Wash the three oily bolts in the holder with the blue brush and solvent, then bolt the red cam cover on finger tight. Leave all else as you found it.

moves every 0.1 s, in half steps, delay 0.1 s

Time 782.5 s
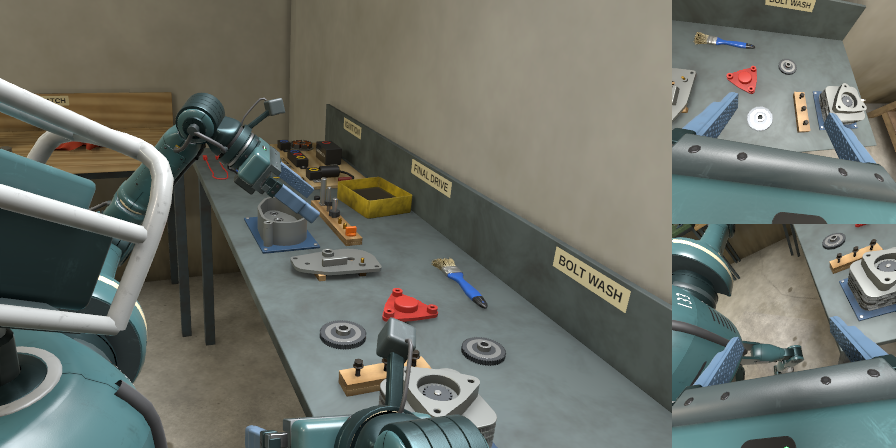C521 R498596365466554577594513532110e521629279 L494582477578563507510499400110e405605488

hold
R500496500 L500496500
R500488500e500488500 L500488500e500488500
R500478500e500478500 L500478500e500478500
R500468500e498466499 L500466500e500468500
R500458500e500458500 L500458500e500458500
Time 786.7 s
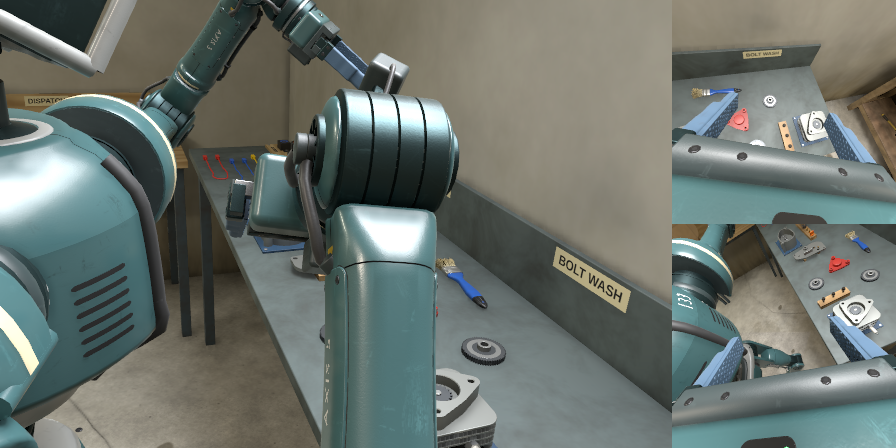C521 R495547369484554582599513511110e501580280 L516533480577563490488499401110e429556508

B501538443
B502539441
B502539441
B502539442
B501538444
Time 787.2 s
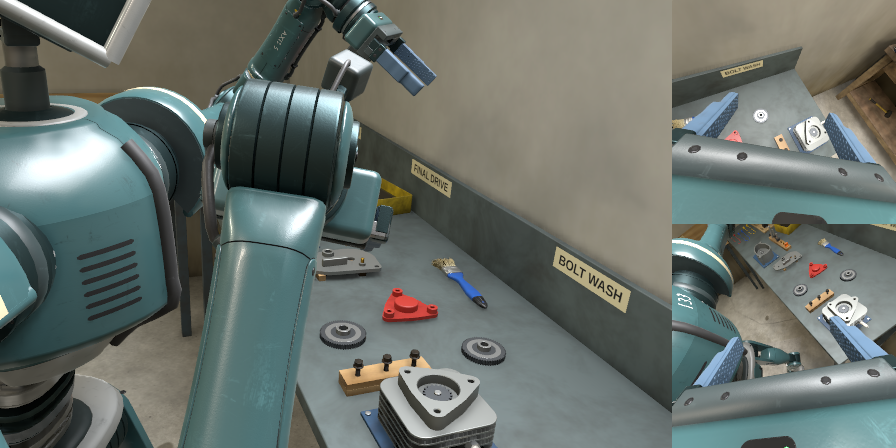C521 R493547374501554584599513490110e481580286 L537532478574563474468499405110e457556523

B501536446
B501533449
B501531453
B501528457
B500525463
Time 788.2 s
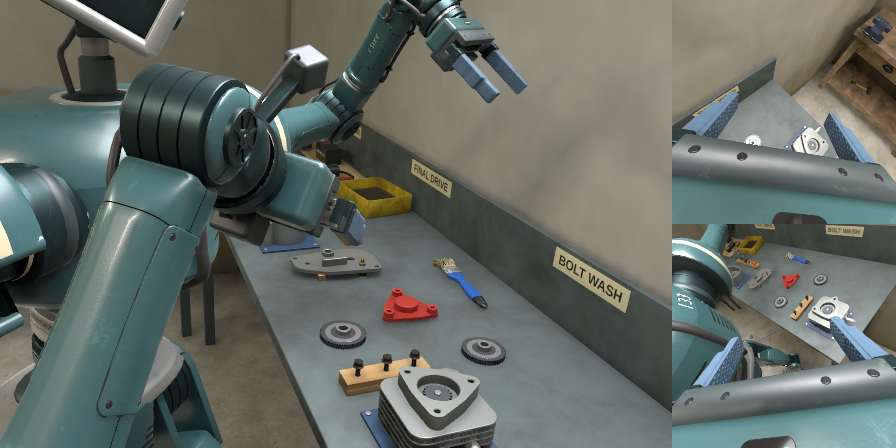C521 R492547381525554580592513462110e455580300 L563533468563563455442499418110e502556534

hold
hold
hold
hold
R500500500500500500460 L505512508498494506460
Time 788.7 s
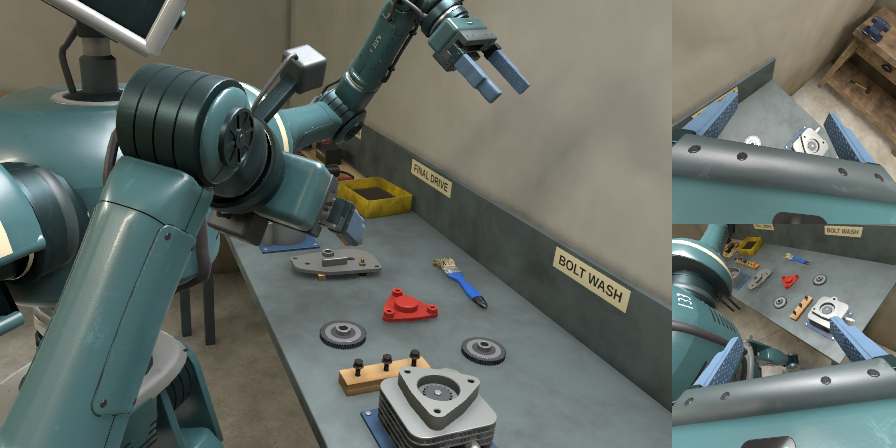C521 R492547381525554580592513462110e454580301 L564532468563563454442499419110e504556534

R500500500500500500460 L510528518496486514460
R500500500500500500460 L519550534495476523460
R500500500500500500460 L527570546494466532460
R500500500500500500460 L533588559491454540468
R500500500500500500460 L536600566492446542500
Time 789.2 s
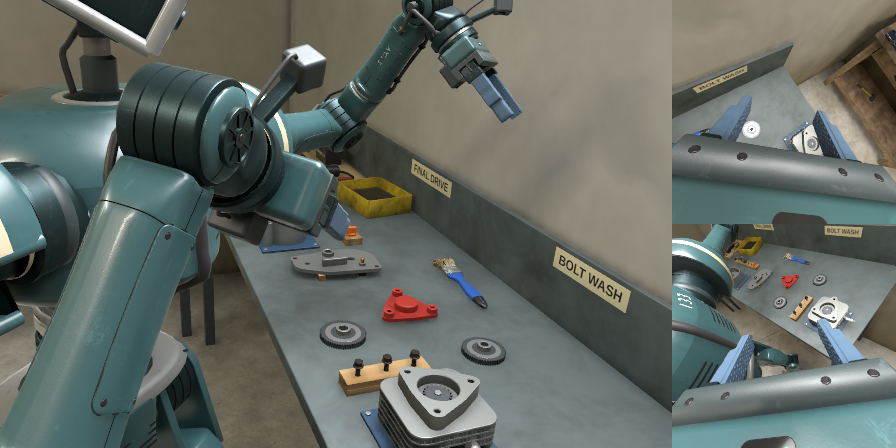C521 R492547381525554580592513462077e454580301 L568544476559572464461486409074e504560534

R500500500500500500460 L538604570493442541500
R500500500500500500464 L536604570497438538500
L532604573499436535500
L528602575498434532500
L522600576502434527500
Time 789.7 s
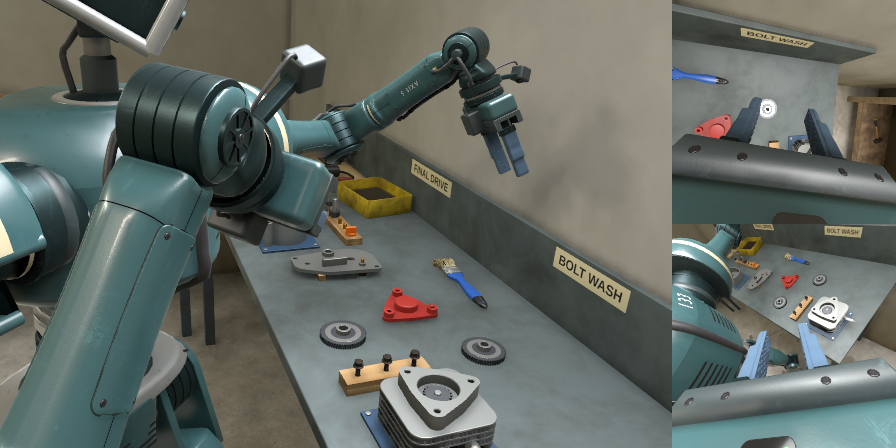C521 R492547381525554580592513462037e454580301 L577569492545588486515478404056e503566533

L515600576505432525500
L510600578508432522500e495494504
L503600580510430518500
L495600582514430516500
L490598579516430512500
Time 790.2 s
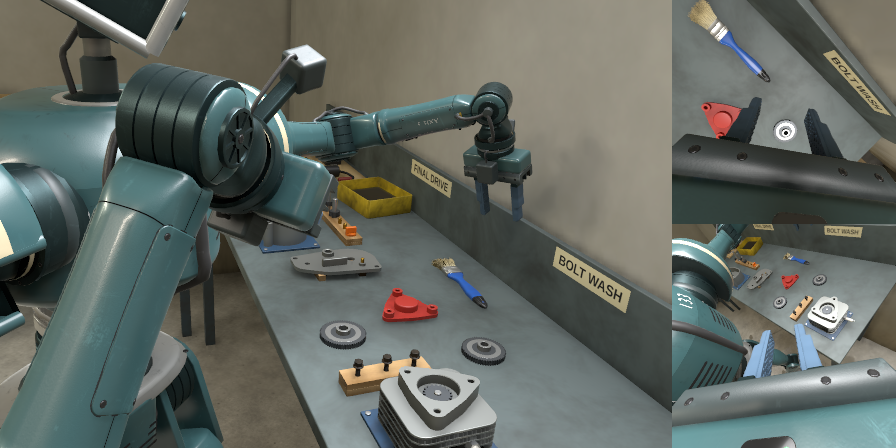C521 R492547380525554580592513462028e454580301 L581598515523596515576492435056e502566534

L486596581519430507500
L483590579521434504500e510498495
L480590580522434502500e515522488
L481590578526434500500e520556477
L482582565524444499500
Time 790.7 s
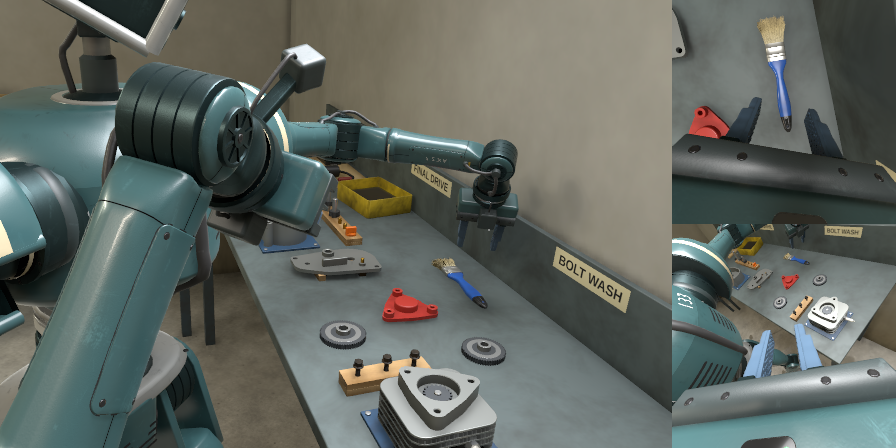C521 R492547381525554580592513462028e454580301 L577622536500592539600504492056e504566533

L484568554523454498500
R500500500 L490546538518468497500
L493528522511480498500
L496514509506492499500
hold
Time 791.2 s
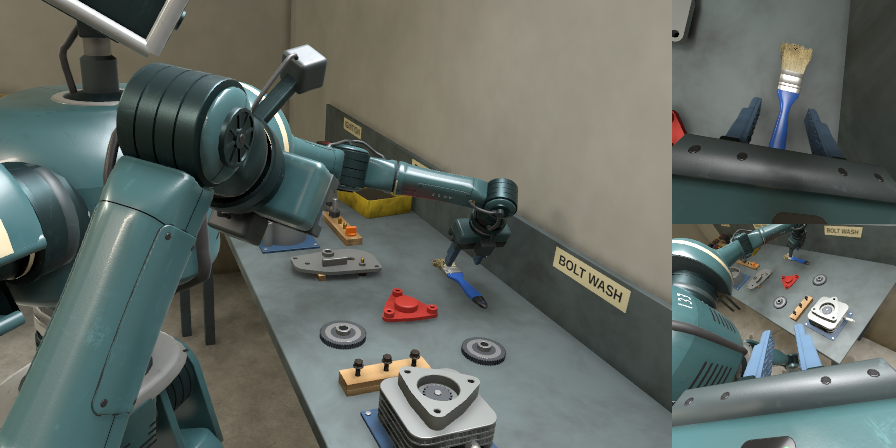C521 R492547381525554580592513462028e454580301 L574636547487585551597500525056e508579527

L500500500500500500500
hold
L499500502
L499506513
L496512528
L495518542500502500500
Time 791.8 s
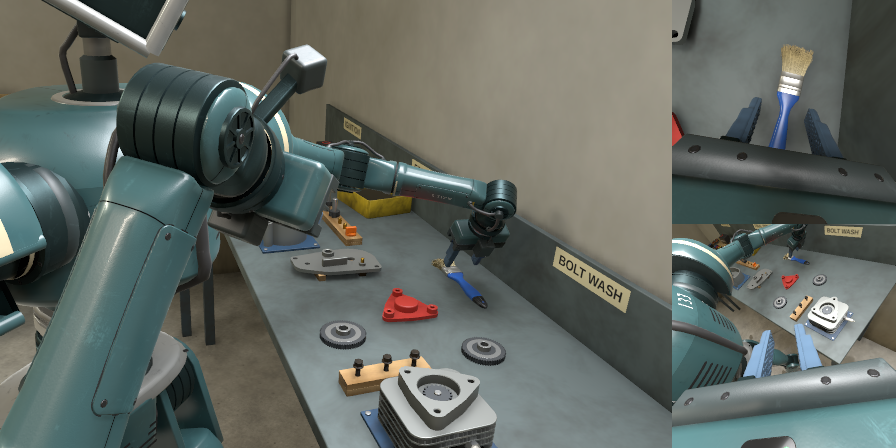C521 R492547381525554580592513462028e454580301 L574636548487585551597500525056e508579527

L493522548
L495526542500502500500
L496530533
L496534521
L497532512
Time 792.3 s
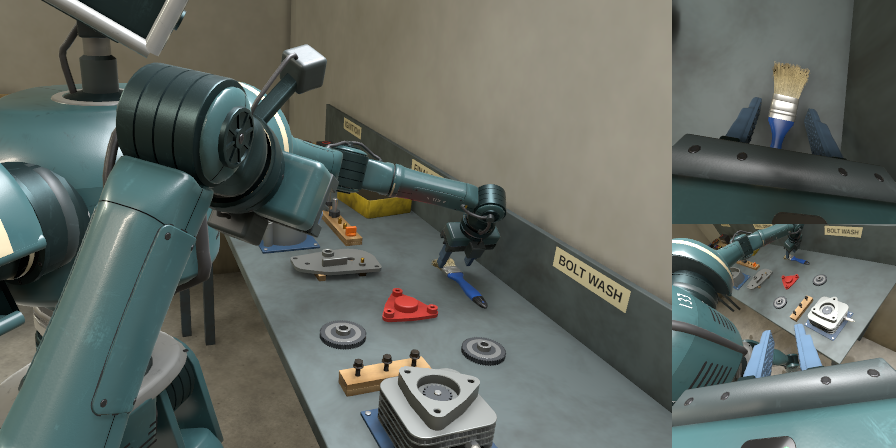C521 R492547381525554580592513462028e454580301 L573643559487585551597500524056e507580527

L498520506
hold
hold
L500500500500500500460
L500500500500500500460
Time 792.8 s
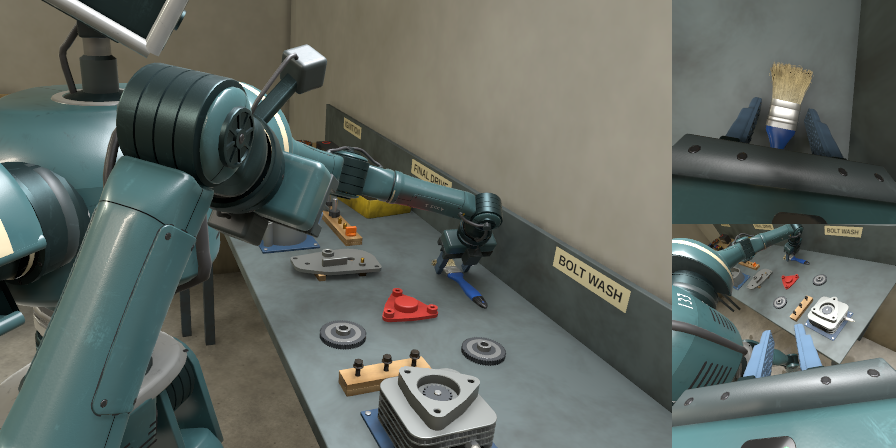C521 R492547381525554580592513462028e454580301 L573647561487585551597500524056e507582526

L500500500500500500460
L500500500500500500460
L500500500500500500490
L500500500500500500490
L500498500500500500490
L500482500
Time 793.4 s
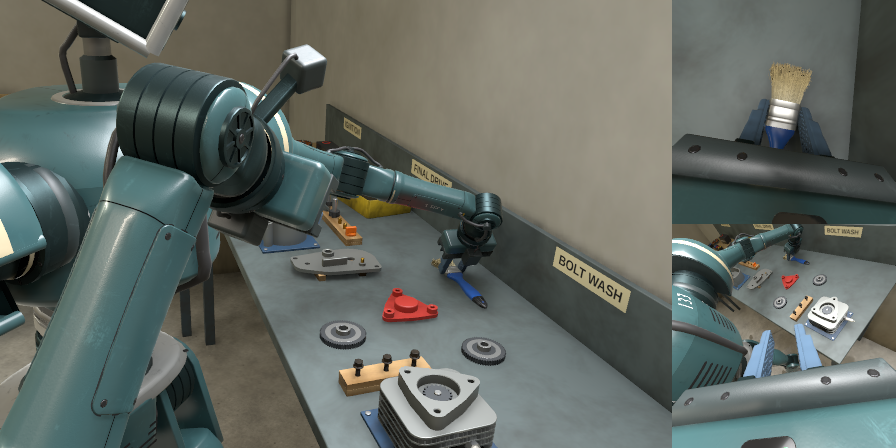C521 R492547381525554580592513462028e454580301 L573647561487585551597500524038e507582526

L500458500
L500426500
L500400500
L500380500
L500370500e491426521
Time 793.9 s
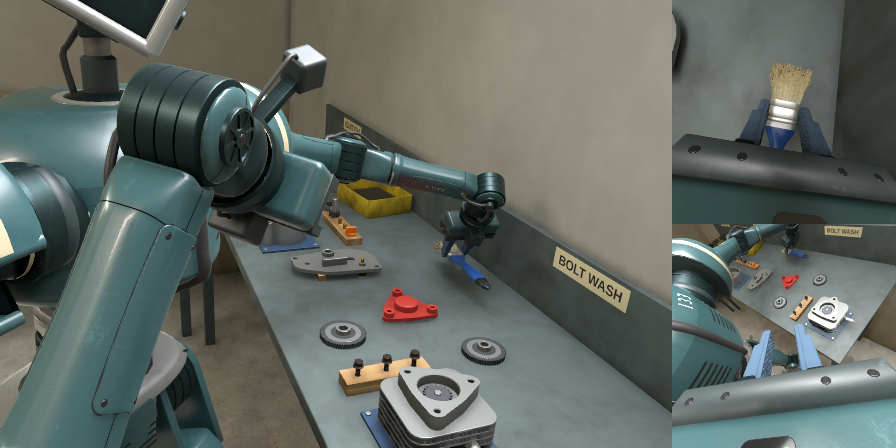C521 R492547381525554580592513462028e454580301 L573633561488585552597500524038e506573530

L500374500
L500388500e498418511
Re499500497 L500416500e500418504
Re499500497 L498440503e497432501
L500474500500500500500e499464497
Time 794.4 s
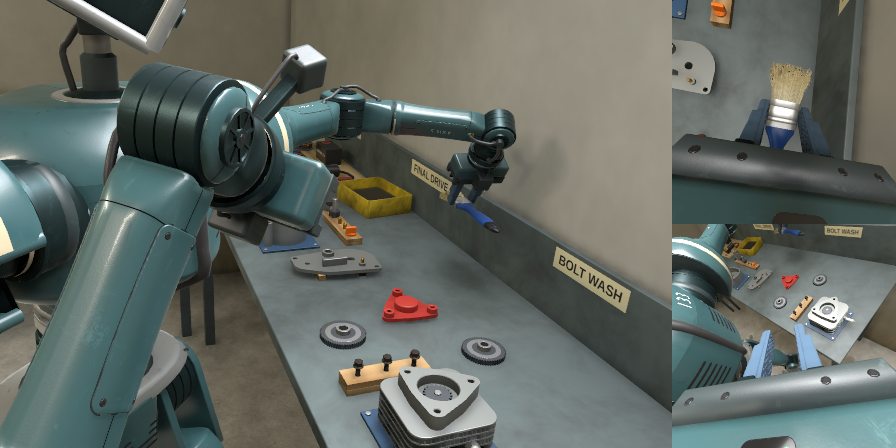C521 R492547381525554580592513462028e454580301 L573603561488585552597500524038e504553534

L502490501
hold
hold
hold
B499502502
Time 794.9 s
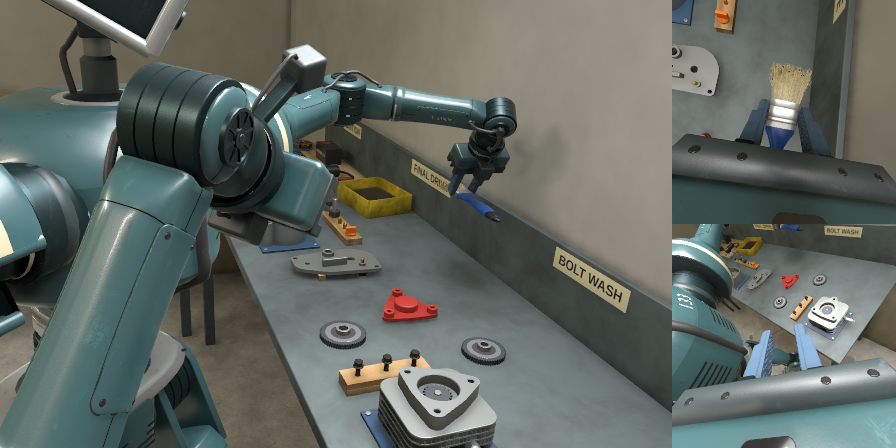C521 R492547381525554580592513462028e454579301 L572600561487585552597500524038e504548534

B497505505
B495510509
B492515513
B489520516
B487524519
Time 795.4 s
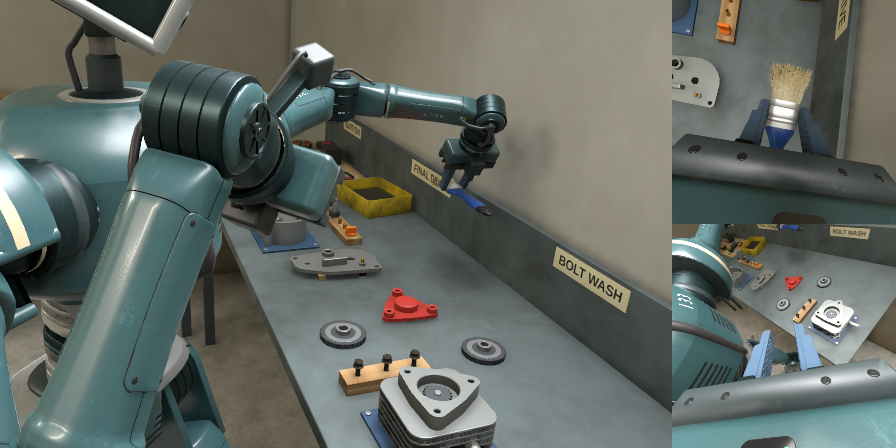C521 R493547388523554581593513465028e457579305 L568600570486585551596500526038e502548540

B486527523
B484530526
B482533528
B481535530
B480536531
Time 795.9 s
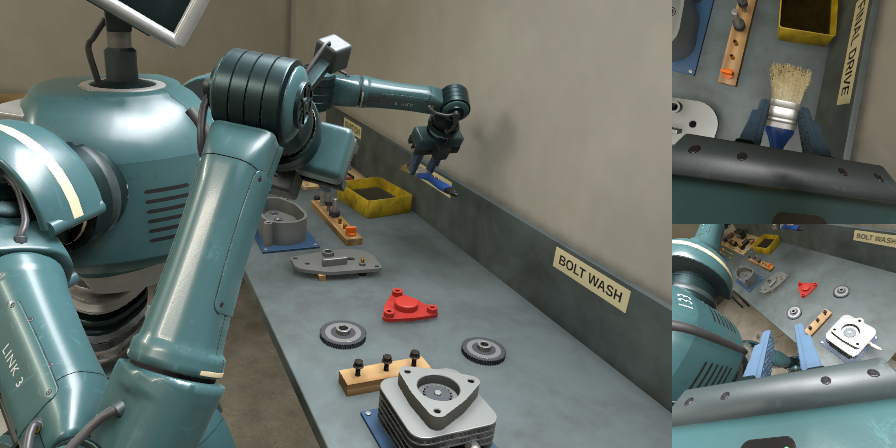C521 R495547411515554583595513473028e465579325 L553600600481585550594500535038e490548562

B479537532
B479538533
B479539534
B479538533
B479537532
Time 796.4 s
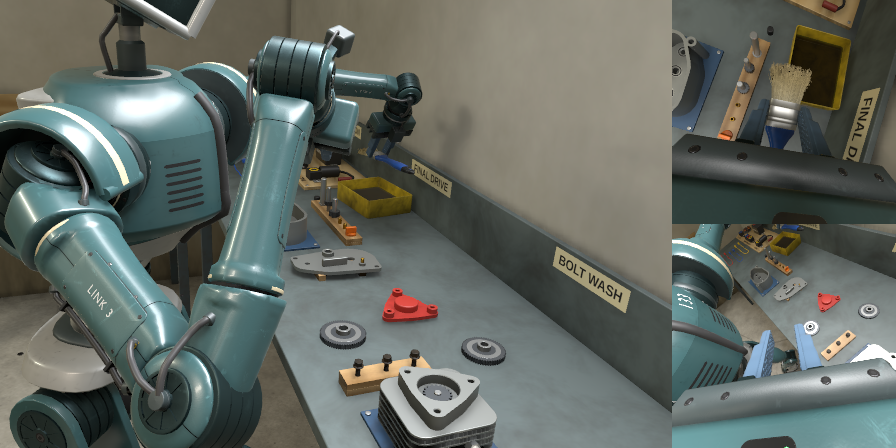C521 R494547439506554584598513484028e475579352 L531600632476585547589500545038e471548590

B480535530
B482534528
B484531526
B485528524
B487524522
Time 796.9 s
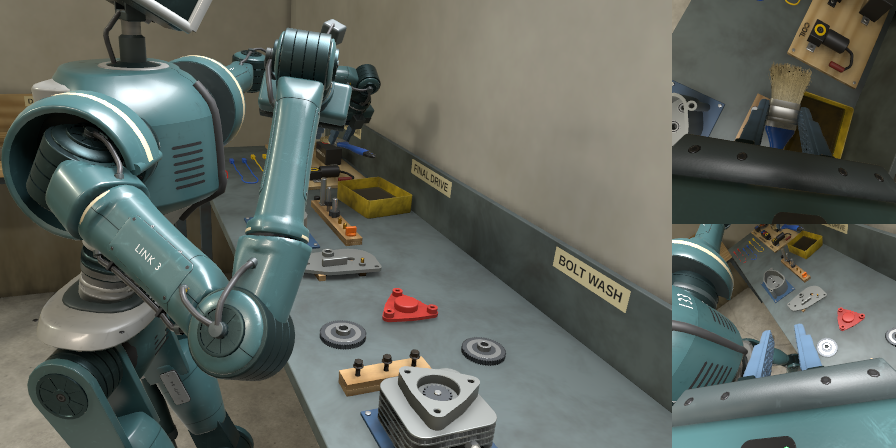C521 R490547466497554584599513494028e480579378 L506600663471585544584500554038e451548615

B489520518
B491517514
B493513510
B496508506
hold
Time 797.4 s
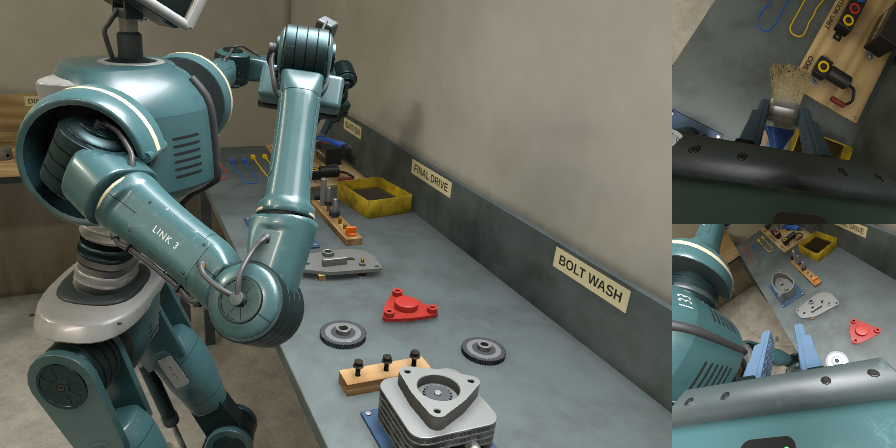C521 R486547482492554584599513501028e482579393 L490600680468585542580500560038e438548627

B500502502
B500505504
B499510508
B499515511
B498519514
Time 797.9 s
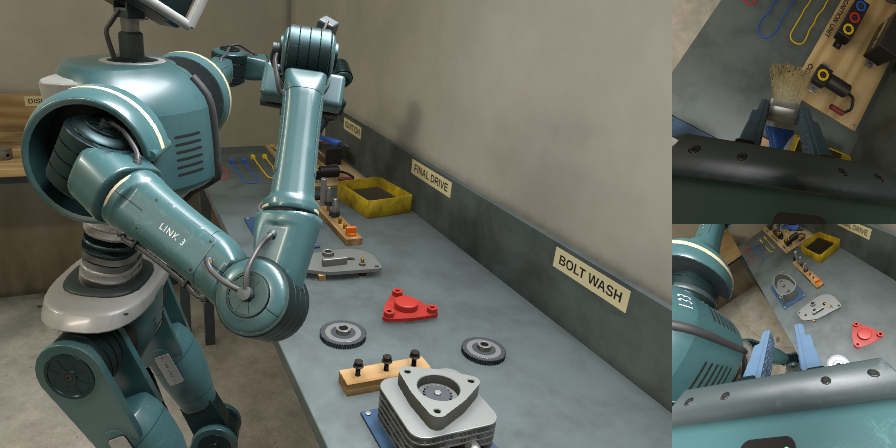C521 R486547486491554583599513502028e483579397 L486600684468585542579500561038e436548630

B498523517
B497526520
B497529522
B497532524
B497534526
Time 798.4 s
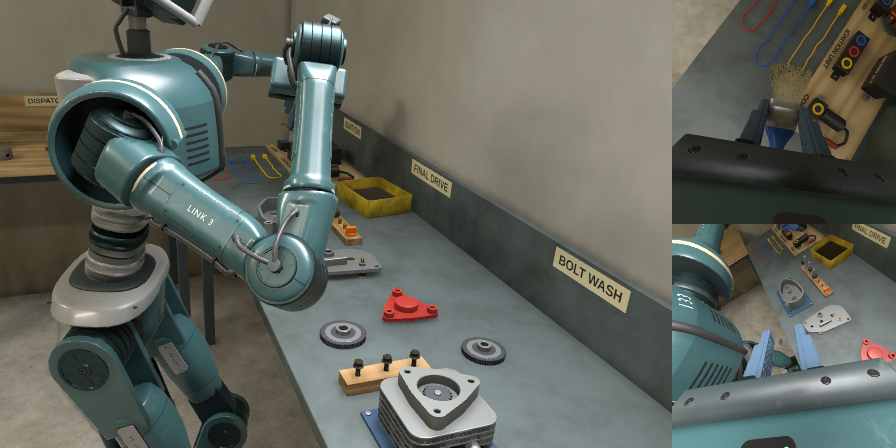C521 R486547505485554583599513509028e488579414 L472600701465585540575500566038e426548644

B496536528
B496538528
B496539529
B496539529
B496539530
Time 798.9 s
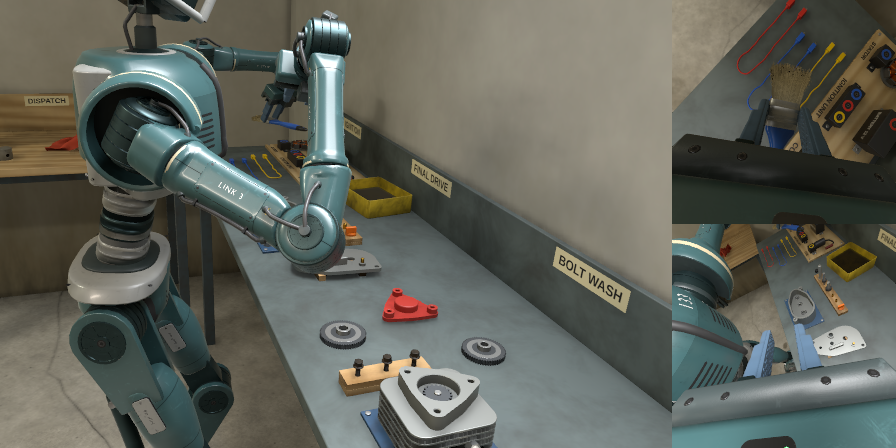C521 R483547532476554581597513519028e495579441 L449600726461585536568500574038e410548664

B496539529
B496538529
B496537528
B496535527
B497533525
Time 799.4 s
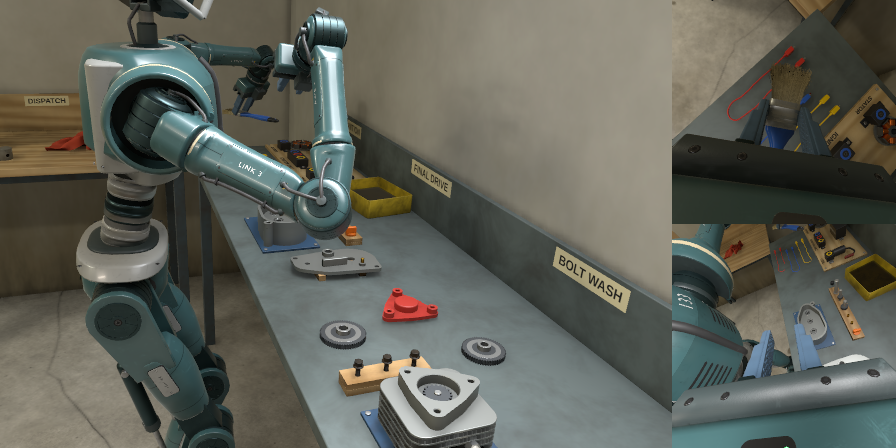C521 R477547559468554578595513530028e498579470 L423600749457585531559500580038e390548683

B497530522
B498527520
B498524518
B498520516
B498517513
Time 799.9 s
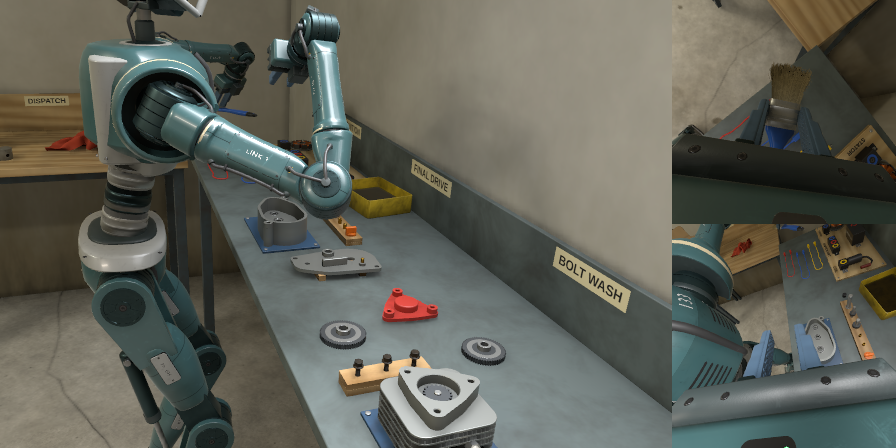C521 R471547579462554575592513537028e499579493 L403600764455585528553500585038e374548696

B499512509
B499508506
hold
hold
hold
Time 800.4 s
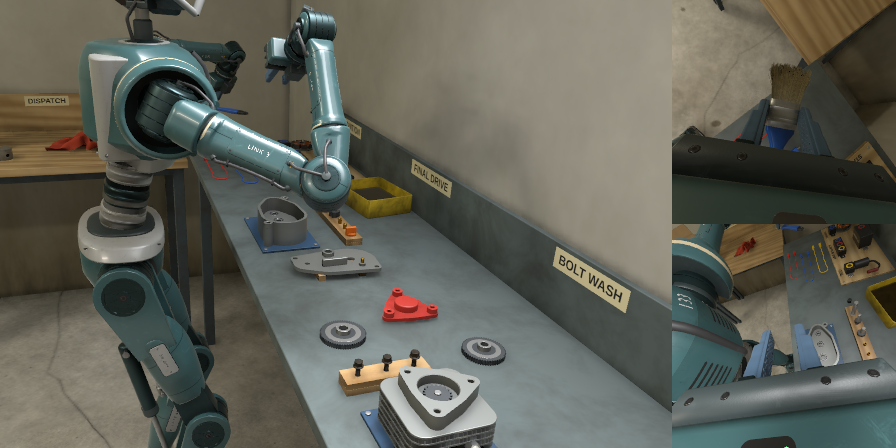C521 R468547585460554574591513539028e499579501 L395600768454585527551500586038e367548700

hold
hold
hold
hold
hold
Le499510502
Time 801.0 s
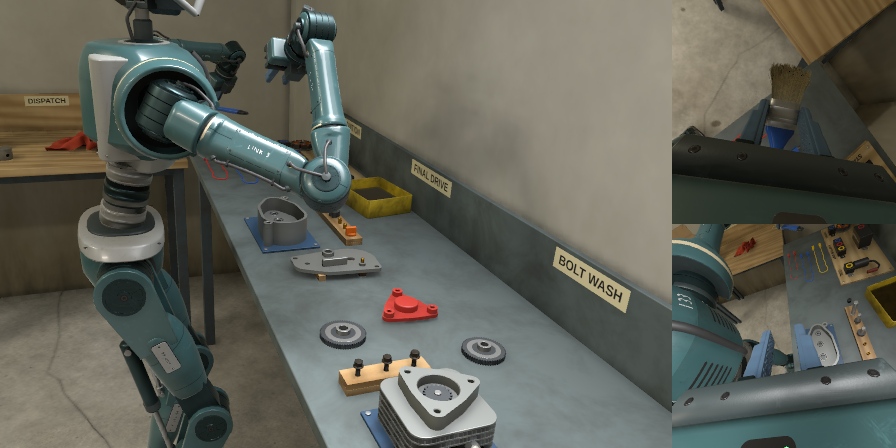C521 R469547584460554574591513539028e499579501 L396600768454585527551500586038e368548700

hold
Re500498500 Le497520501
R501502498 L501498498
R505506492497502501500 L502488497497504501500
R509510482493504503500 L504474491494510501500
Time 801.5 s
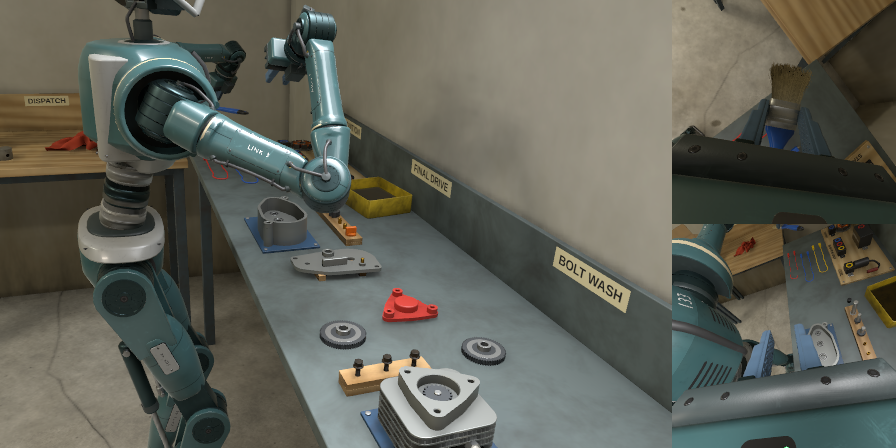C521 R469548584460554574591513539028e499579501 L396600768454585527551500586038e367551700

R517520470487506506500 L516460472492516502500
R524528459482512510500 L528458449487526501500
R534538443474518512500 L540470419481538504500
R539546432465524513500 L547488397475546505500
R543552425460528515500 L554504387472554506500
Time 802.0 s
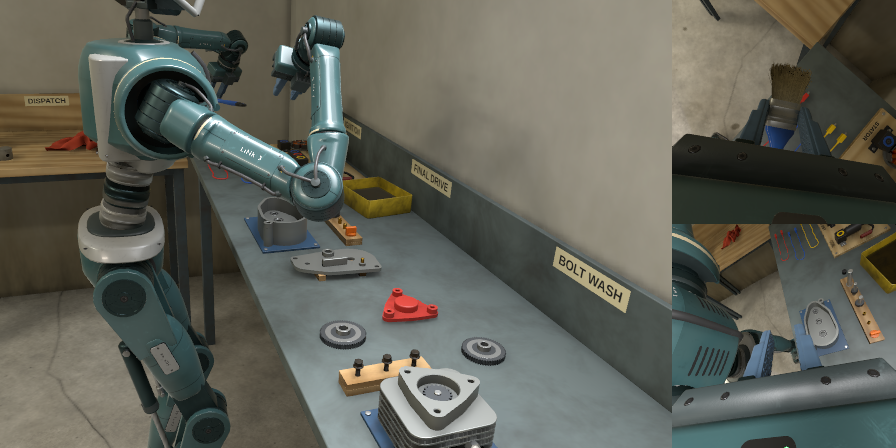C521 R475555574464563568593526525028e496580491 L402592754458587528570511571038e364538697

R544554424457534515500 L556514386470560507500
R545554422455538514500e464466422 L559520386470566507500
R545552422455540511500e463458424 L559522386470572507500
R546552420457540511500e463462439 L558522387470576507500
R546552420460540507500e460460441 L558524387471580508500
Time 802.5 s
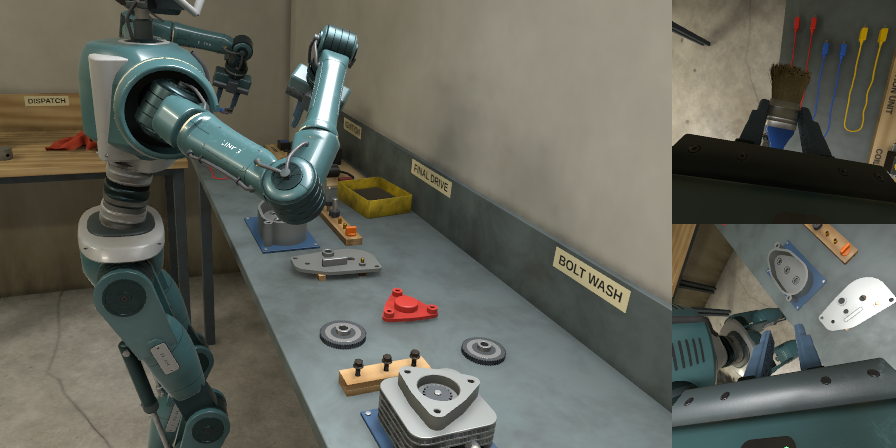C521 R486568555473581552591539486028e487573472 L415595727467591526593528523038e361533695

R546552420461540506500e457460441 L562524385471584508500
R544548424465540503500 L560524391474582507500e528596527
R538542434473534502500 L556522412477572507500e542636527
R532536447478526500500 L555518433482562505500e552636519
R530534450481522500500 L555516440485558505500e562596511
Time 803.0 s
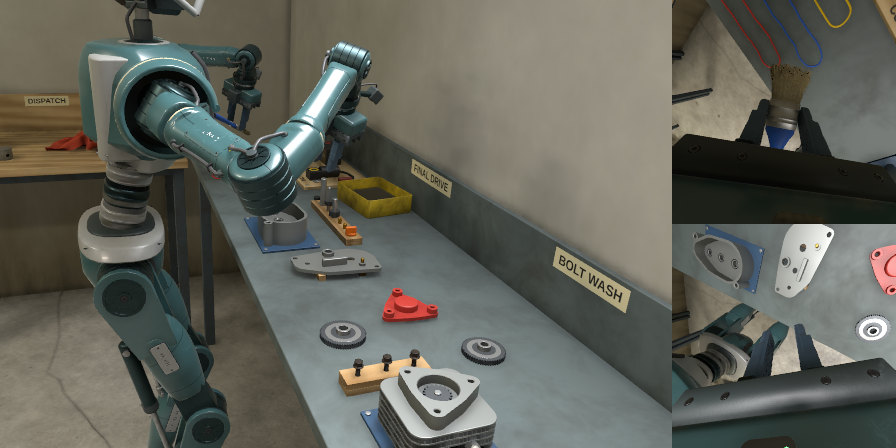C521 R498581534484594531575532442028e476565458 L430601698479595524578531445038e367552700

R530532450482522498500 L562514445488558504500e566552509
R532532447483522496500 L567514451489560502500e568534505
R532534447485522497500 L573516457489562502500e573528502
R536540437483524496500 L590520460488574504500e585526497
R542546427483526496500 L612522463490586505500e598510496
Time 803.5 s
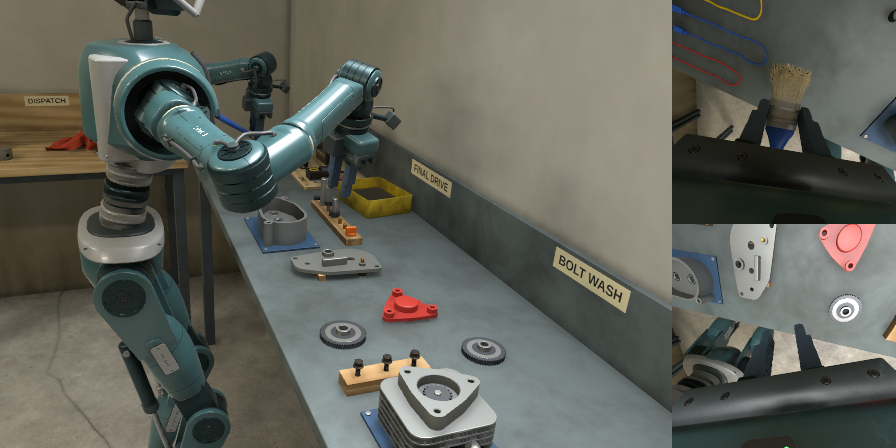C521 R505589522489597520563522426028e470562453 L445605686487597522541526413038e384568702

R547548423484524495500 L622520473491590503500e590488496
R547548423486522496500 L626520486493590503500e586484491
R544548424486518496500 L626520496496590502500e585496483
R544548424489516495500 L630520498498588503500
R546548425492514495500 L630520498499584502500
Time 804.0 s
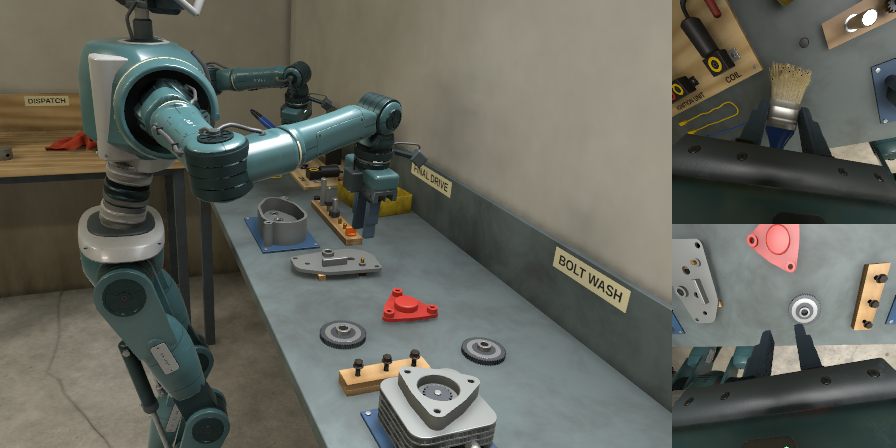C521 R516602503495600508546510412028e463558449 L476610679500598520464519408038e409568699

R546546425493512496500 L628520497502582501500
R543548425493510496500 L627522498503578499500
R542546427493508496500 L625524497504572500500
R543546425495508497500 L623532498506566499500
R545548427497506498500 L620542498506562499500
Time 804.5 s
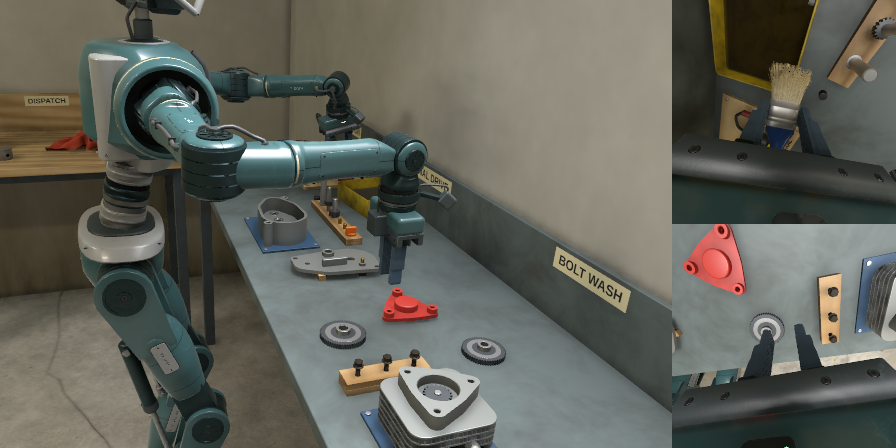C521 R529615481499600502537502407028e461557448 L512617678512598517410518461038e431569689

R542546432498504499500 L604556500506552499500
R536540440497502498500 L583568501506542499500
R526534455498502499500 L547572501504528498500
R518528469498502499500 L518566502502516497500
R509522482 L503548502501506498500
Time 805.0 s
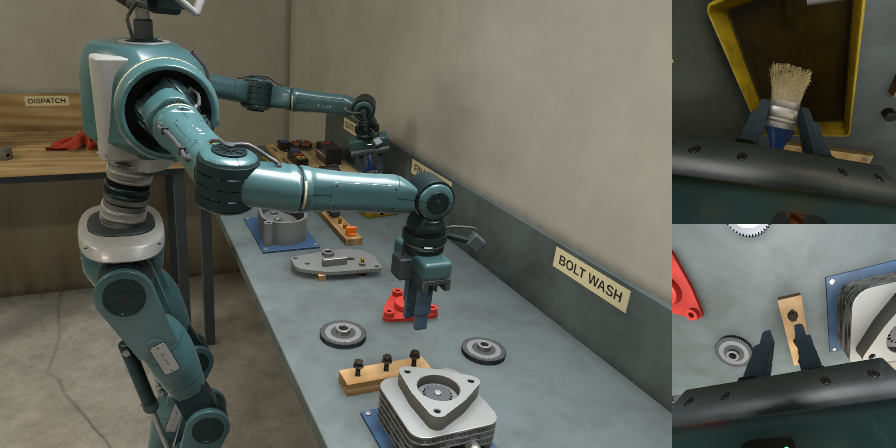C521 R538627466499600501533501406028e464562450 L534632677519597516402519499038e448572672

R504514493 L499530502500502500500
R501508498
L499504502
hold
hold
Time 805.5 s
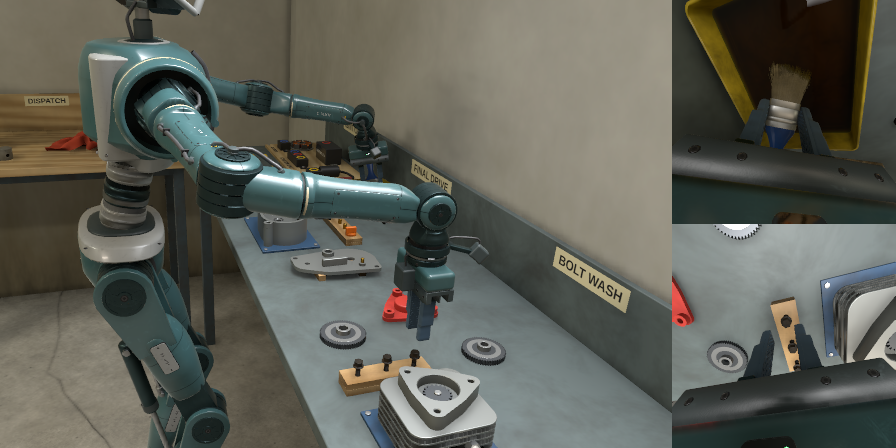C521 R539629464500600500533500406028e465564451 L534637677520597515402520501038e448574671

R501510498500520500500
R502522497500542500500
R502530497500558500500
R502532497499562497500
R501532498499544497500
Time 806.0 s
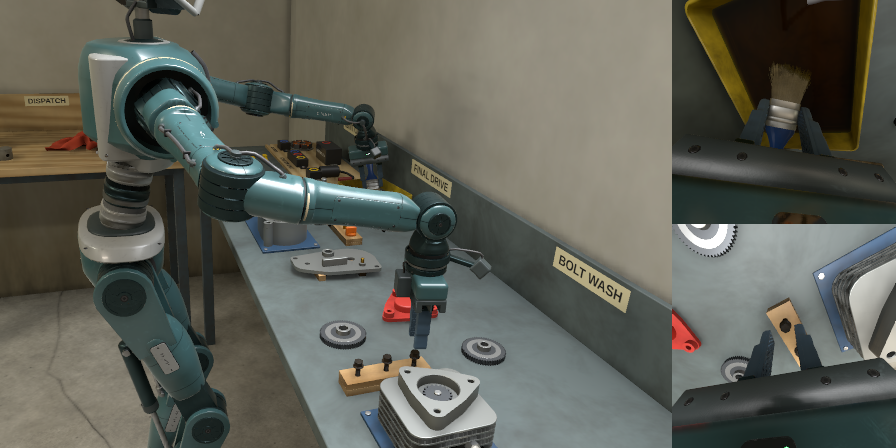C521 R540634464500600500503500400028e466565451 L534637677520597515402520501038e448575671

R498528499500520500500
R500516500500506500500
R500506500
R500500500500500500500
hold
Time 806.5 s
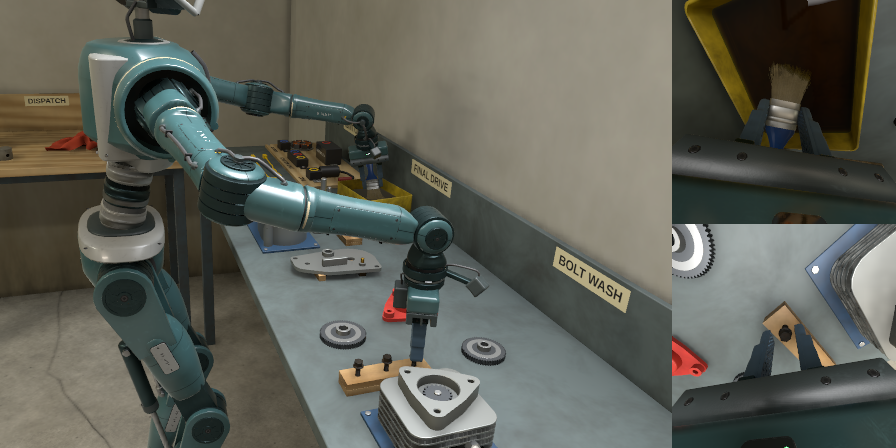C521 R539639463501600500488500401028e466567452 L534637677520597515402520501038e448575671

R500500500500500500487
hold
hold
hold
hold
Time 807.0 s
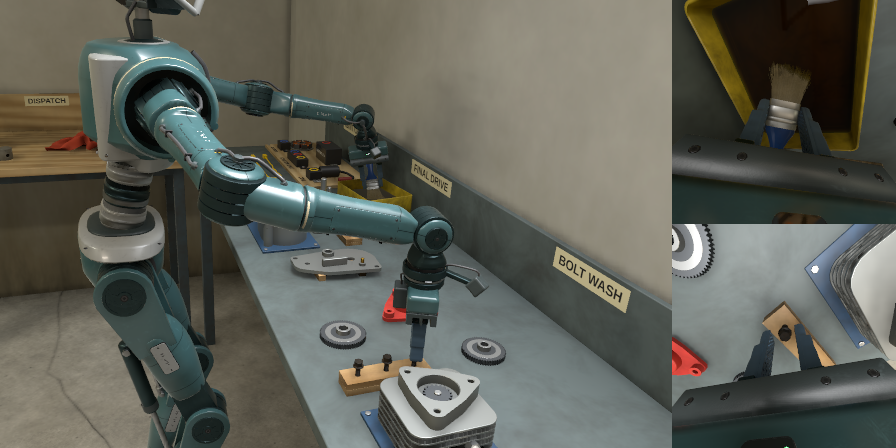C521 R539639463500600500487500401026e466567452 L534637677520597515402520501038e448575671

hold
hold
R500502500
R500504500
hold
R500502500
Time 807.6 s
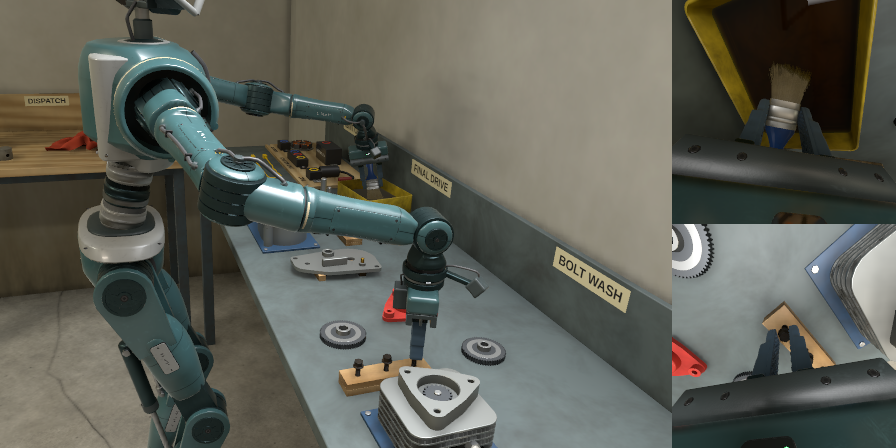C521 R539639463500600500488500401015e466567452 L534637677520597515402520501038e448575671

hold
hold
R500502500
hold
R500502500
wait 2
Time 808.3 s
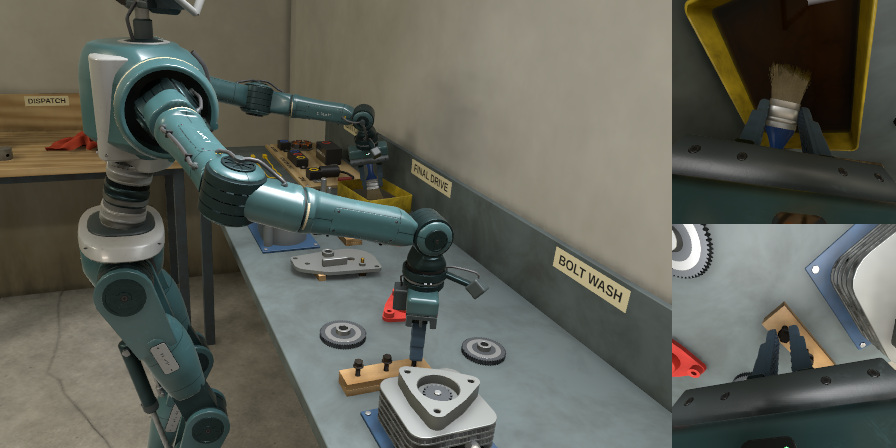C521 R539640463501600500488500401015e466567452 L534637677520597515402520501038e448574671

R500502500
R500504500
hold
hold
R500504500500500500485
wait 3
R500498500
R500486500 L500496500
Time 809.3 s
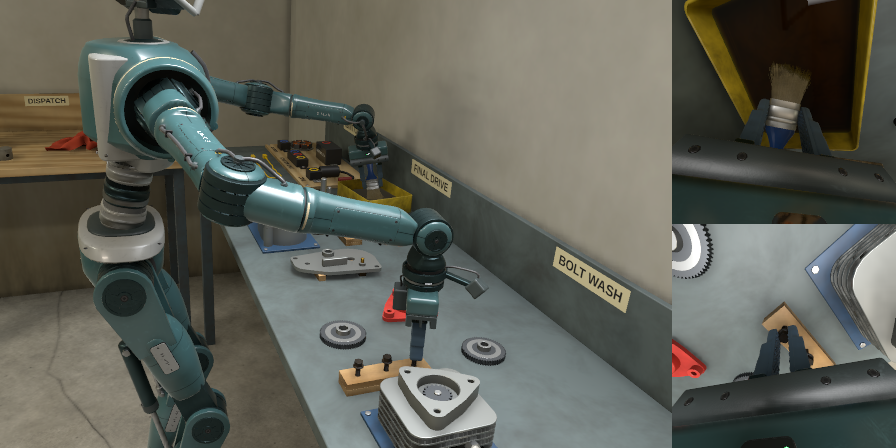C521 R539639463501600500487500401012e466567452 L534637677520597515402520501038e448575671

R499468509 L500492500
R498450525503498499500 L500488500
R498446556506496499500 L500488500
R496454588508494498500 L500486500
R493470612509494497500 L500486500
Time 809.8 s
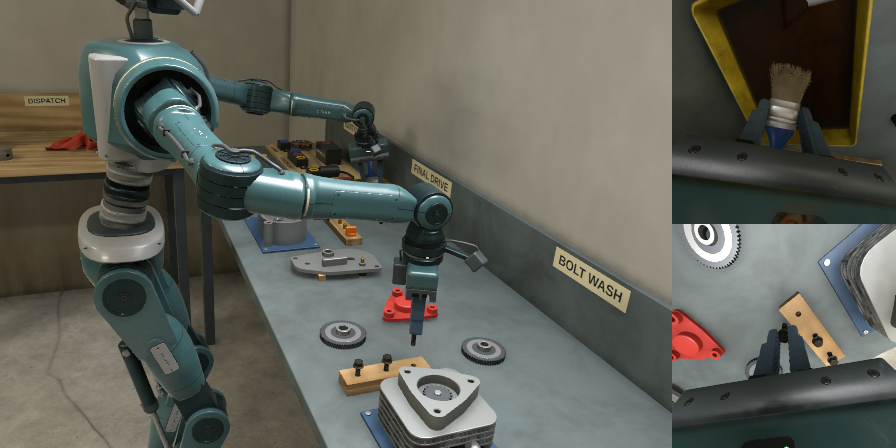C521 R539629471502600502489502401012e465565451 L534635677520597515402520501038e448574671

R491482625510492495500 L500486500499500497500
R491490629513492494500 L499486502
R490494634513490494500 L498486503498500496500
R491496632514490493500 L495484504496498495500
R491498632514490493500 L492484505494498494500
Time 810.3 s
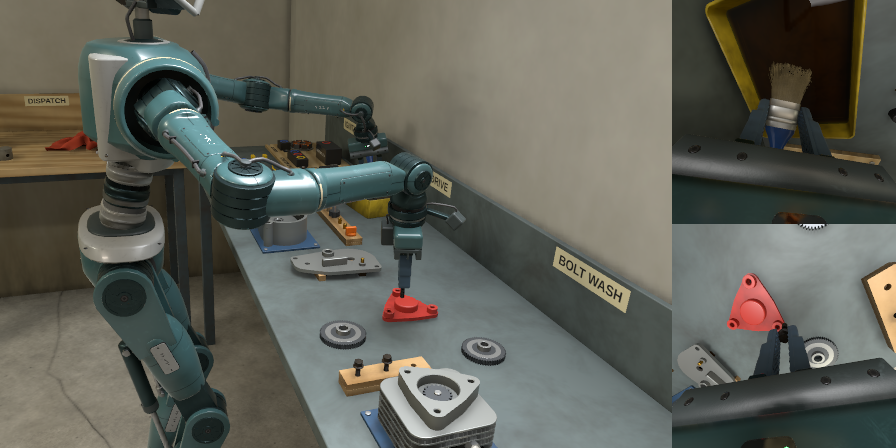C521 R537625504506599513497513401012e469569454 L533631678522596514402522500038e447572674

R492498631514490493500 L490484505494500491500
R491498632515490491500 L490484508494500491500
R491496632515490491500 L489486510492498490500
R491496632515488491500 L490484508493498488500
R491496632516488489500 L487484509491498487500
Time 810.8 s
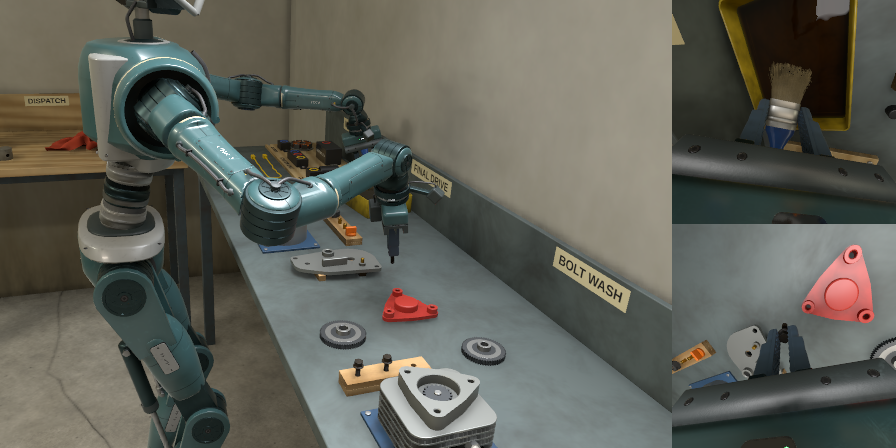C521 R535624539512596526508525404012e478579465 L531627679529595509405530497038e441572680

R492496631515490488500 L487484509490498489500
R492496631515490488500 L486484510491498487500
R492496631515488488500 L487484509491498487500
R491496632516488486500 L486486510490498486500
R491494632516490486500 L486486510489498488500
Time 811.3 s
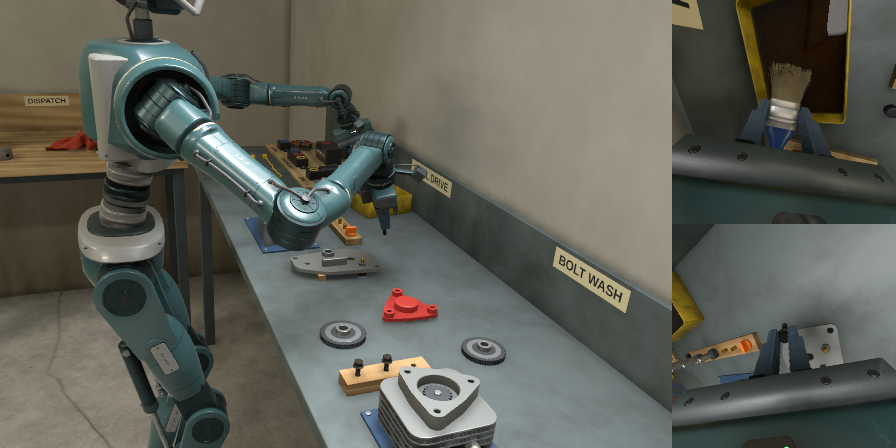C521 R532623573519590540521536409012e487589483 L527622682540592502409540493038e432573687

R491494632516490486500 L486484510490500489500
R492496631516490486500 L487484509490500489500
R492496631513492487500 L487486509493498488500
R492496631513492487500 L487486509492498490500
R492494631513492487500 L487486509492500490500
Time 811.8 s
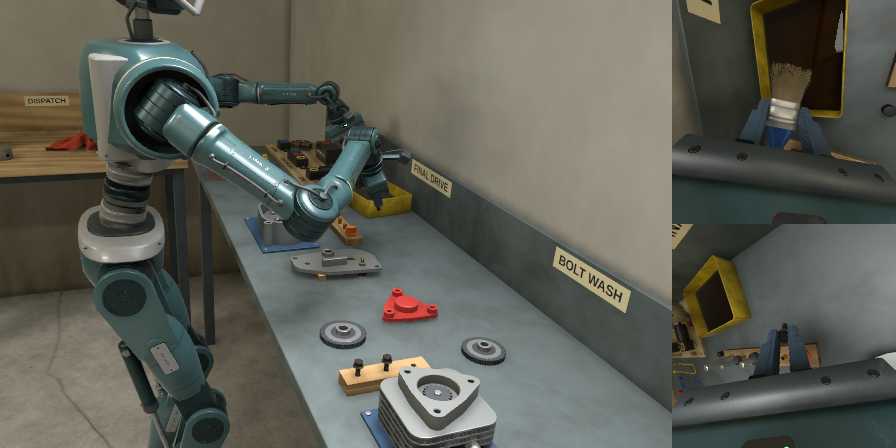C521 R530621605524582552532544416012e492595507 L524619684548587496413548488038e423574692

R492494631513492487500 L487488509494500491500
R491494632512494489500 L488488507493500493500
R492494631510494488500 L490488508494498494500
R493496626509494489500 L491490506496500495500
R492496623508496491500 L491492506498500496500
